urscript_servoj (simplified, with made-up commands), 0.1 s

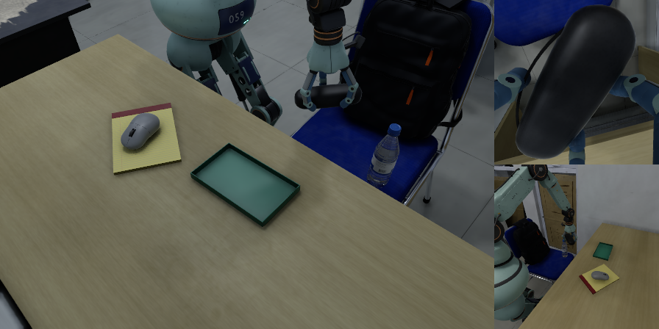R joints 15 42 100 8 24 22, 498 -140 796, 11 -1 -99, 72 -69 9, 76, tips 0 -57 146, 35 20 146, -36 21 146. Torso joints 267. Camera 936 -813 1409, -51 47 -73, 71 70 -4
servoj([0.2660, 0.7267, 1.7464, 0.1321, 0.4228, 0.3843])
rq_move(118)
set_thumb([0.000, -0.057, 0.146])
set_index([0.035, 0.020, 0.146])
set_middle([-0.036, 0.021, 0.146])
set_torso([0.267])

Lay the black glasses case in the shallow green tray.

servoj([0.3479, 0.7191, 1.6648, 0.1191, 0.5386, 0.4519])
rq_move(145)
set_thumb([0.000, -0.038, 0.145])
set_index([0.031, 0.009, 0.144])
set_middle([-0.026, 0.005, 0.142])
